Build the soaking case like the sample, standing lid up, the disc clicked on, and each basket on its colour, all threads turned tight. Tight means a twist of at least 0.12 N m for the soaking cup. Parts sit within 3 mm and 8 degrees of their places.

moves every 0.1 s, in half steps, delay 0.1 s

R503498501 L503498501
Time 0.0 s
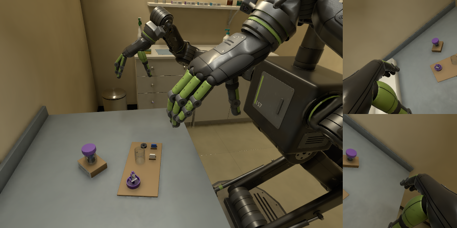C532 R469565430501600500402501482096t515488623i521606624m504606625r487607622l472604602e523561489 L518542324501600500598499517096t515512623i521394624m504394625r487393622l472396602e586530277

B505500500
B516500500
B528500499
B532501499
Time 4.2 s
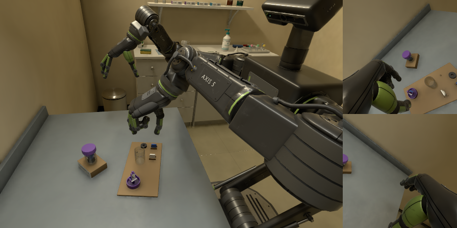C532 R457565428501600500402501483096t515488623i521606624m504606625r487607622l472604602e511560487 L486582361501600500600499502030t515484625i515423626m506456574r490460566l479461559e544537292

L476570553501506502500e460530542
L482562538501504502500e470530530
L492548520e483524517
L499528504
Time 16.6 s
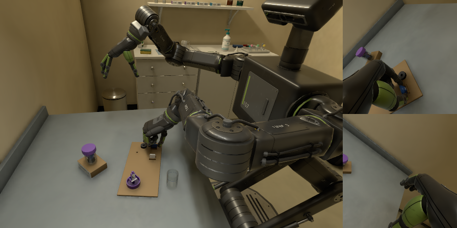C532 R457565428501600500402501482096t515488623i521606624m504606625r487607622l472604602e511560487 L491618390500600500600500499008t515469625i515437626m507456574r490459566l479461560e527555314

Lt501492497i502509497m500500497r500500497l500500498
Lt501488496i502512495l500500497
Li502511496m500500497r500500497
L502498499t501487496i502512496m500500497r500500497l501499497
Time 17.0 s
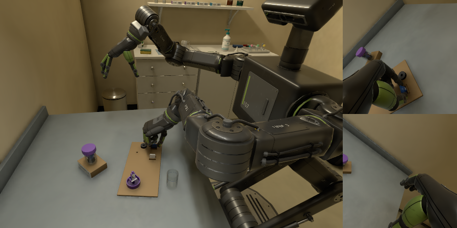C532 R457565428501600500402501483096t515488623i521606624m504606625r487607622l472604602e511560487 L491618390500600500600500499007t515469624i516438625m507456572r490459564l479461558e527555314

Lm500500497
Lm500500497r500500497l501499498
Lm500500497l500500498
L502494499m500500497r499500497l500500498
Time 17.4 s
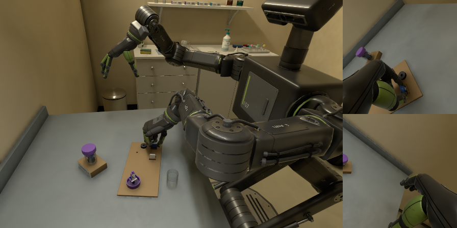C532 R457565428501600500402501483096t515488623i521606624m504606625r487607622l472604602e511560487 L491618390500600500600500499006t515468624i516438625m507456568r491459561l480460555e527555314

L502480499500498500500
L501458497500496500500m500500497r500499498l500499498e503474501
L500432494500486500500e505456502
L496416482500476500500e508448504
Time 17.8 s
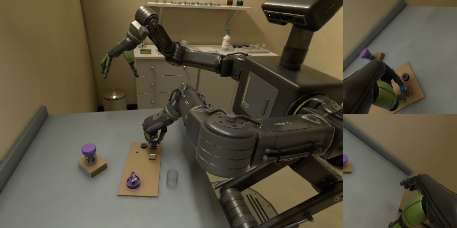C532 R457565428501600500402501482096t515488623i521606624m504606625r487607622l472604602e511560487 L491613390500600500600500502006t515468624i516438625m507456564r490459557l479459552e527552314

L483430451500464500500m500499499r499499499l500499499
L469456420500456500500
L463480401500450500500
L461492395500448500500
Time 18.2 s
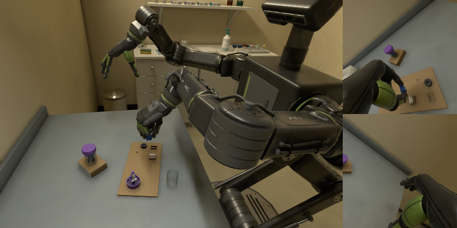C532 R457565428501600500402501483096t515488623i521606624m504606625r487607622l472604602e511560487 L486600378500600500595500530007t515468624i516438625m507455563r490458556l478458551e530544311

L461500397499452498500e516500469
L463506401500456500500e515502471
L475522424498468501500
L485536446498478501500
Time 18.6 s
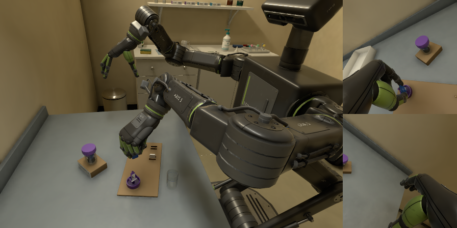C532 R457565428501600500402501483096t515488623i521606624m504606625r487607622l472604602e511561487 L478601356500600501580499560007t515468624i516438625m507455563r490458556l478458551e533544304

L494538472498488501500t502487496r500499499
L500528489
L504516499
hold
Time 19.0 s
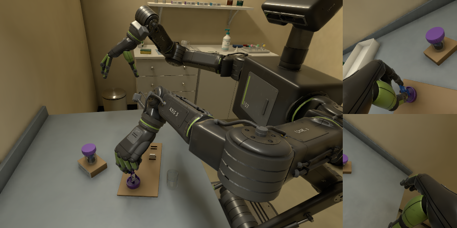C532 R457565428501600500402501483096t515488623i521606624m504606625r487607622l472604602e511560487 L476609351501600500575500566007t515468624i516438625m507455563r490457556l478458551e534549302

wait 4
L503496501
hold
hold
hold
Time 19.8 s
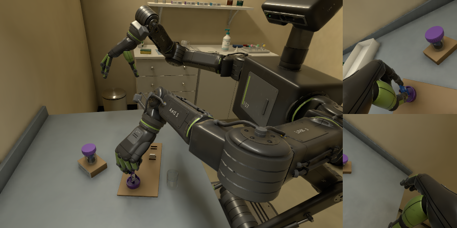C532 R457565428501600500402501483096t515488623i521606624m504606625r487607622l472604602e511560487 L477609351500600500575500566007t515468624i516438625m507455563r490457556l478458551e534549302

L502500499497498499500
L502504499493498498500
L504506499493498498500
L503508497
L503508497
